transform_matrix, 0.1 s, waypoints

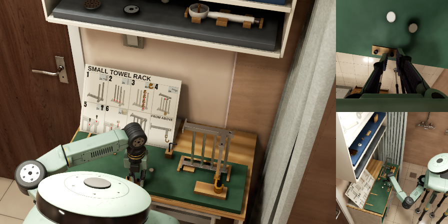R 599 55 56, 0 0 -100, 14 -99 0, 22. Base. Camera -354 -265 1375, 71 15 -69, 22 -97 1
matrix: 0.990 0.142 -0.002 0.599 0.142 -0.990 -0.003 0.055 -0.002 0.002 -1.000 0.056; gripper: 0.022
base: 0.000 0.000 0.000

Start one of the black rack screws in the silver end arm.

matrix: 0.990 0.139 0.004 0.599 0.139 -0.990 0.000 0.055 0.004 0.000 -1.000 0.056
